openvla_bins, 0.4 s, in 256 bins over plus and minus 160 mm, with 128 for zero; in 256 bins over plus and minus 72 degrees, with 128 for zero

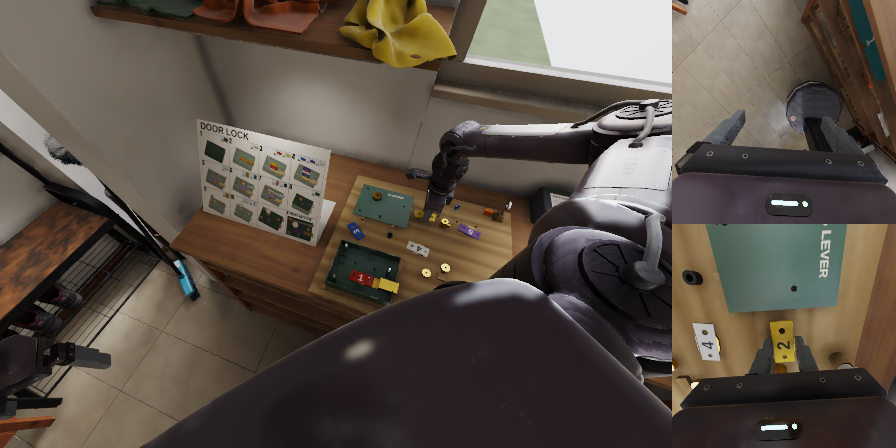R 293 -34 811, 0 56 83, 31 -79 53, 31. L -409 234 365, 0 57 82, 86 -42 28, 110. Base. Head -30 56. Camera 698, 0 -56 -83

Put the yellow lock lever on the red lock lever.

98 138 91 128 159 174 46 128 128 128 128 128 128 255 128 128 128 128 128
